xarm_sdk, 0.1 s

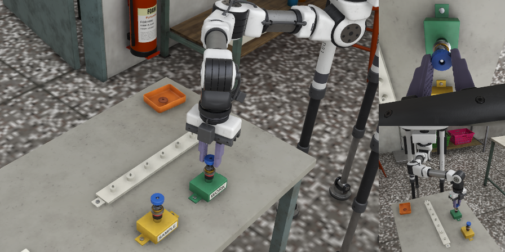R 799 242 98, 1 1 -100, -56 83 0, 25. Base. Camera 1287 1010 909, -38 -68 -62, -89 46 4
arm.set_servo_cartesian([798.9, 241.9, 98.2, 179.9, 0.8, -146.0])
arm.set_gripper_position(194)
base.move(0.0, 0.0, 0.0)

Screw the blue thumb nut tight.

arm.set_servo_cartesian([798.9, 242.0, 98.2, 179.5, 0.5, -173.9])
arm.set_gripper_position(0)
